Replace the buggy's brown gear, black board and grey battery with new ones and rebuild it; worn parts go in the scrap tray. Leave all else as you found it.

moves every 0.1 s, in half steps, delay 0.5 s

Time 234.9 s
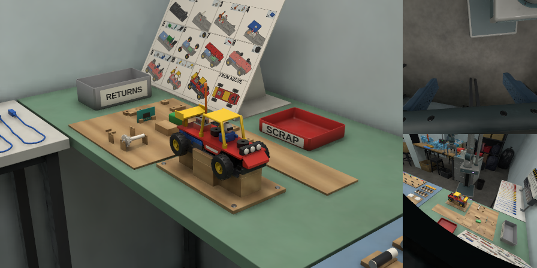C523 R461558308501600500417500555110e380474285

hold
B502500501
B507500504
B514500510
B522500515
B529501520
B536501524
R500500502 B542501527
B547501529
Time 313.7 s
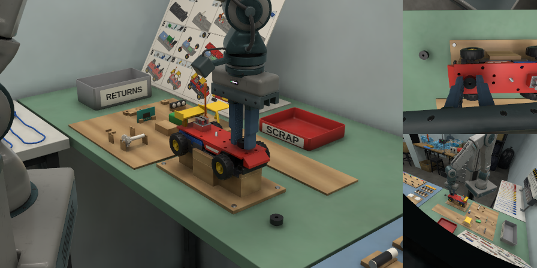C523 R516596471501600500424501565021e447482465

R498500500500378502500
R500500500500378500500
R500500500500398500500
R500500500500442500500
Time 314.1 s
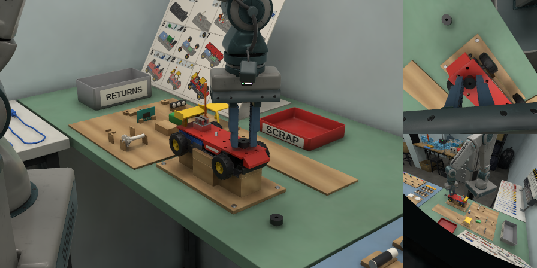C523 R516596471500600499402500482021e448482461

hold
hold
R500500500500500500510
R500500500500500500506
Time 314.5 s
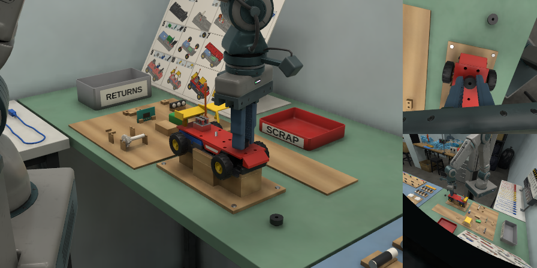C523 R516596471500600500452500412021e449482456

hold
hold
R500500500498504500500
R500500500498540500500
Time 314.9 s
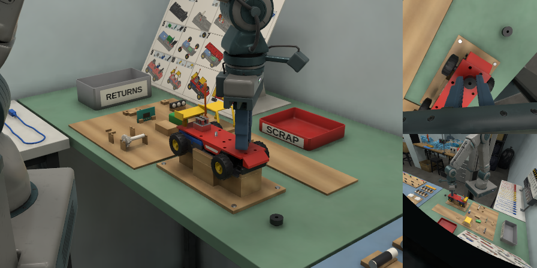C523 R516596471500600500476500403021e449482455

R500500500500588500500
R500500500500614500500
R498500500500620500500
R498500500500622500500
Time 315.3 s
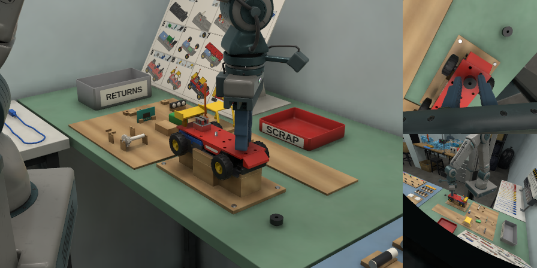C523 R516596471500600500476500403027e449482455

R500500500500622500500
R500500500498622500500
R500500500498622500500
R500500500500620500500
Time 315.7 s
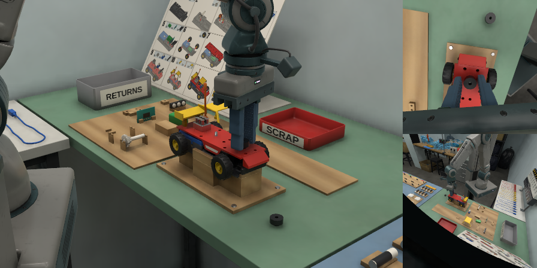C523 R516596471500600500439500421027e449482458

R500500500500620498500
R500500500498622500500
R500500500500622500500
R500500500500620500500
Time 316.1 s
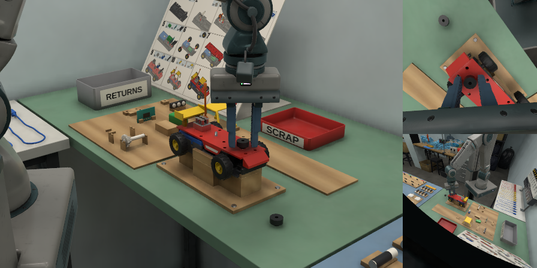C523 R516596471500600500400500509027e448482462

R500500500500620500500
R500500500498622500500
R500500500498622500500
R498500500500620500500
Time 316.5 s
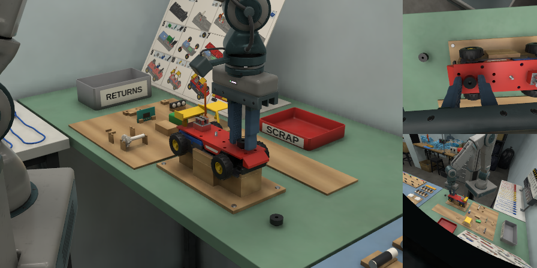C523 R516596471500600500445500583027e447482467

R500500500500620498500
R500500500500622498500
R500500502500622500500
R500500500500620500500
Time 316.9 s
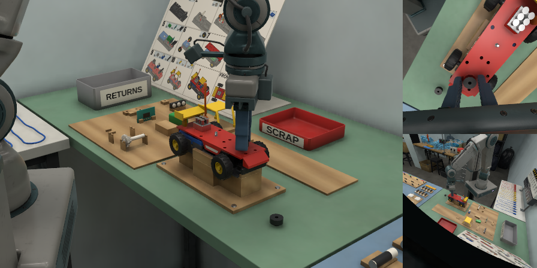C523 R516596471500600500530500595027e446484473

R500500500498620500500
R498500500500622500500
R500500500500618500473
R500500500500580500500
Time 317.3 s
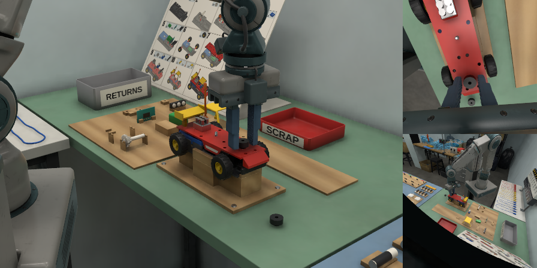C523 R516596471501600500593500536027e445486480

R500500502500534500500
hold
R500500500500496500500
R500500500500458500500
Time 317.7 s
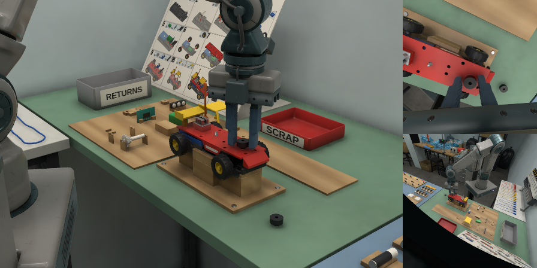C523 R516596471500600500587500450027e444490490

R500500500500412500500
R500500500500386500500
R500500500500380500500
R500500500500380500500
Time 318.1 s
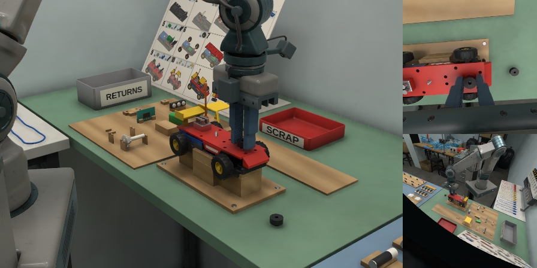C523 R516596471500600500563500422021e444493495

R500500500500378500500
R500500500502378502500
R500500500502380502500
R500500500500380502500
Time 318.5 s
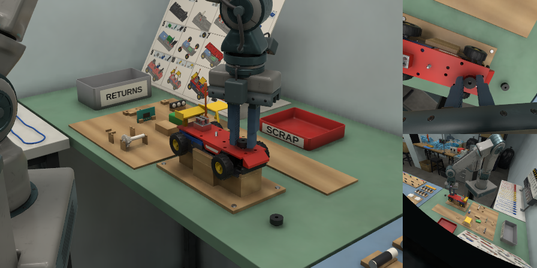C523 R516596471500600500594500465021e444489488

R500500500500378500500
R500500500500378500500
R500500500500378502500
R500500500500380502500
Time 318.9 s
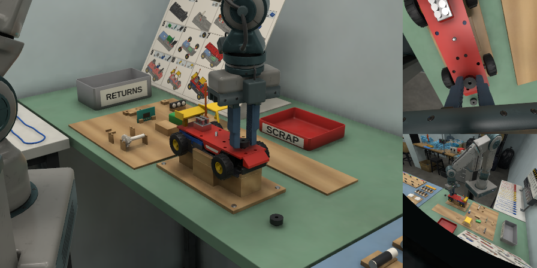C523 R516596471500600500586500551021e445485479

R500500500500380500500
R500500500500378500500
R500500500500378502500
R500500500500380502500
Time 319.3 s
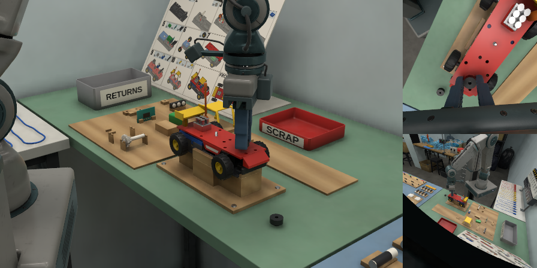C523 R516596471501600500514500599021e446483471

R500500500502380500500
R500500500502378500500
R500500500500378500500
R500500500500378500500
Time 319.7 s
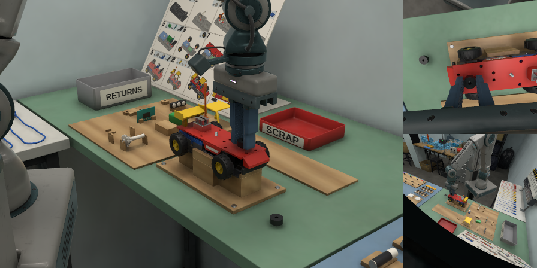C523 R516596471501600500441501581021e447482466

R500500500500380500500
R500500500500380500500
R500500500500382502500
R500496500500418502500
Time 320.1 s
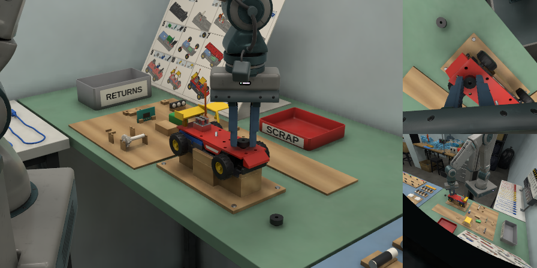C523 R516596471500600500400500504021e448482461

R500492500502466500500
hold
R500498500500500500500
R500500500
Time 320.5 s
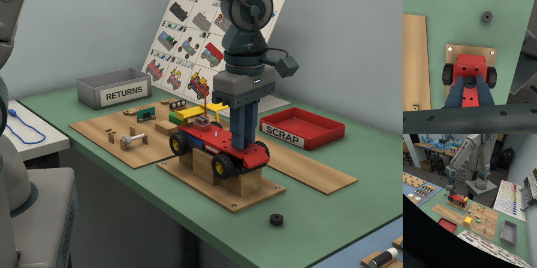C523 R516596471501600500443500418021e449482457

hold
R500498500
R502488498
R505476497
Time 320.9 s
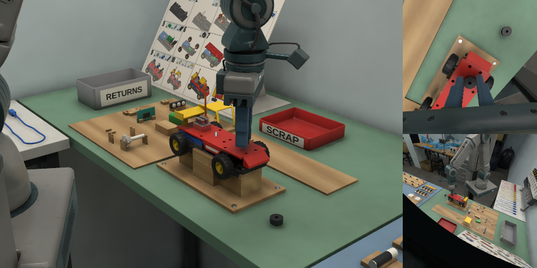C523 R516595471500600500476500403021e449481455

R514478489500514500500
R525490481500532500500
R535506473500558500500
R544512467500580500500
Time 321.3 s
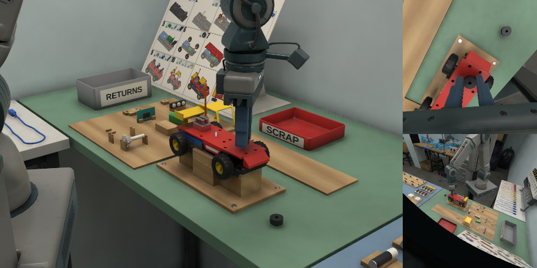C523 R516595471500600500476500403021e449481455

R550520463500592500500
R550526463500598500500
R548534464498600498500
R544540467498600498500
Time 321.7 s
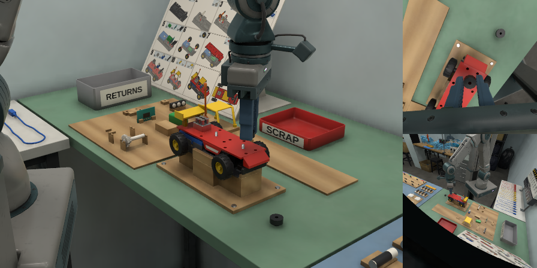C523 R519591469500600500465500406021e449481455

R537548472498600500500
R530554476500600500500
R521556484500592498500
R514554489500580498500
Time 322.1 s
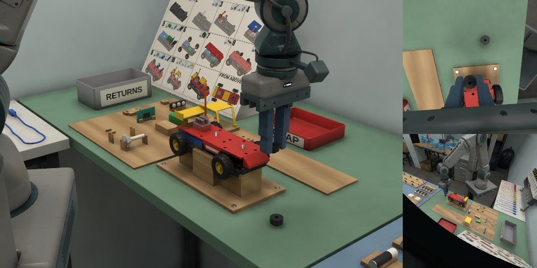C523 R528594462500600500421500438021e457486457

R507548495500552500500
R502542498500522500500
R500530500
R498520500
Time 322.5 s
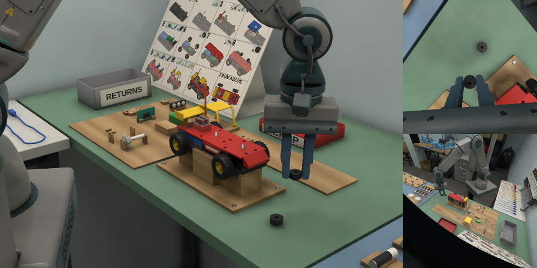C523 R537605455499600500401499517021e468493461

hold
R500502500
hold
hold
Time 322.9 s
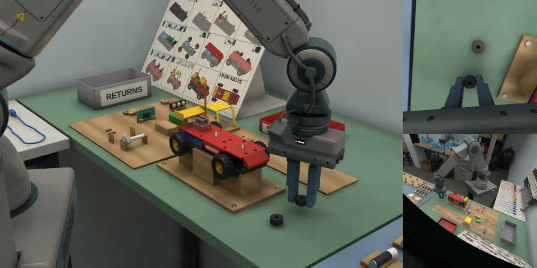C523 R539614454500600500416500554021e474499465

R500502500500500500510
R500502500500500500506
R500500500
R500482500
R500462500500502500500
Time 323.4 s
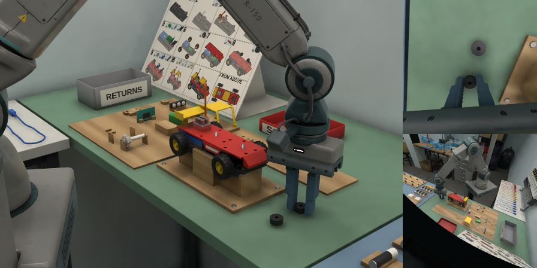C523 R539618454500600500416500554021e475500465

R500436510500526500500
R499418527500558500500
R494414550498584500500
R488422570498600500540
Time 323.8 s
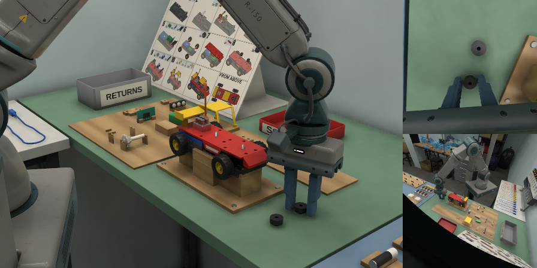C523 R539618454500600500416500554027e475500465

R472440583500608500540
R454458587500610500532
R432474579500610500500
R417484566500610500500
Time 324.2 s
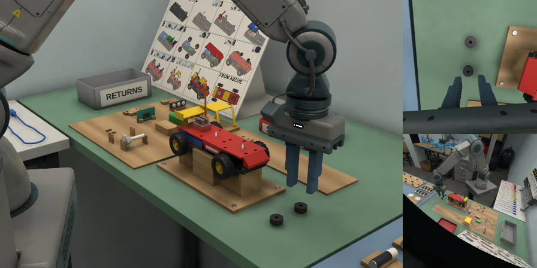C523 R539608455500600500424500565027e469495467

R407496543500606500500
R405504525500600502500
R420512510500570502500
R443514501500536500500
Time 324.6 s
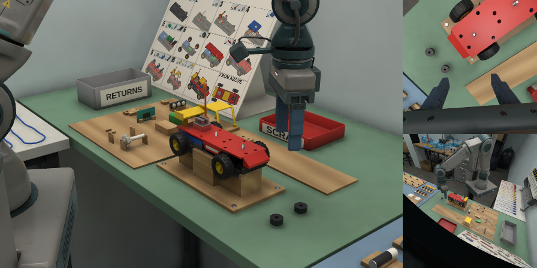C523 R535593470501600500487500599070e456491478

R471512498
hold
hold
R500500498
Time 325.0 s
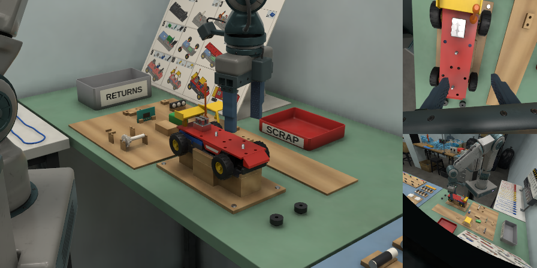C523 R514591483501600500568500574070e440485483

hold
R500512500
R502526502
R502534502500498502500
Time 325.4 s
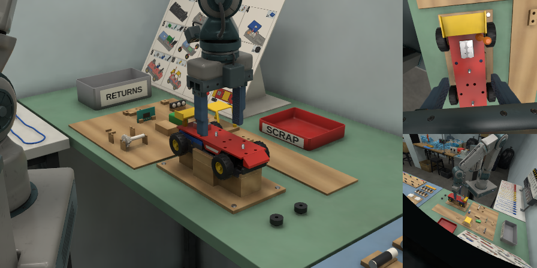C523 R507593483501600500578499562070e435483482

R500534500
R500524498
R500512500500500498460
R500502500500500498460
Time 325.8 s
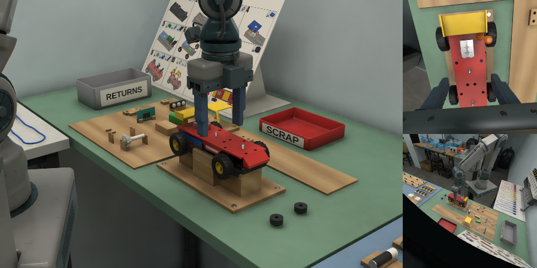C523 R506593483501600500578499562070e435483482

R500500500500500500460
R500500500500500500490
R500500500500500500490
R500498500500500500490
